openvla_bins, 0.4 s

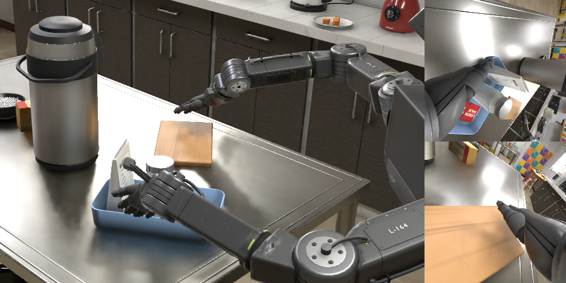R -46 -38 1871, -20 93 31, -66 -36 66, 25, tips 47 87 62, 23 120 82, 4 129 86, -15 120 85, -33 104 71. L -131 64 1340, 4 -52 85, 53 -71 -46, 25, tips 47 -87 62, 22 -120 81, 3 -129 86, -15 -122 82, -34 -104 71. Camera 786, 5 -91 -42

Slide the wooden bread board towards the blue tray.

126 129 133 122 142 138 76 128 128 128 128 128 128 128 128 128 128 128 128 128 128 129 128 128 128 128 128 128 78 128 128 128 128 128 128 128 128 128 128 128 128 128 128 128
